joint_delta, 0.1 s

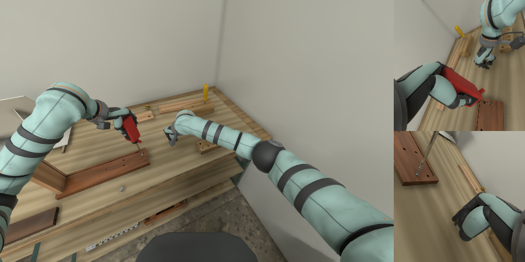R joints 70 10 -61 65 67 -63 35, 539 123 72, 1 1 -100, 67 74 1, 0, tips 18 37 67, 15 41 105, 5 37 62. L joints 37 57 -10 122 95 -106 61, 465 245 231, 0 -6 -100, -94 34 -2, 35, tips 12 -16 104, 16 -63 105, 3 -64 105. Torso joints 296. Base. Head 0 42. Camera 116 2 586, 69 0 -72, 0 -100 0

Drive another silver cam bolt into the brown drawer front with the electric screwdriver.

R500500500501500500500500t500501500i500500500m500500500 L498500500502499501500485t506455477i501531488m501514496 B500500500
